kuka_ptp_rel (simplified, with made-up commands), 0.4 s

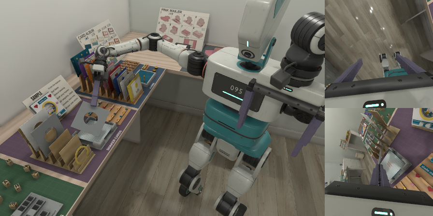R joints 88 101 -88 90 -42 58 13, 465 -498 991, 65 51 -57, -30 -52 -80, 3. L joints 156 27 -125 81 -36 104 -138, 399 187 1218, 0 0 -100, 0 -100 0, 128. Torso joints 312. Base. Camera 874 231 1603, -61 -49 -62, -65 75 4

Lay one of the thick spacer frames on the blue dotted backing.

R: PTP_REL {A1 -2.31, A2 -1.43, A3 0.26, A4 -2.58, A5 3.30, A6 1.04, A7 12.17}
R: GRIP(0.0)
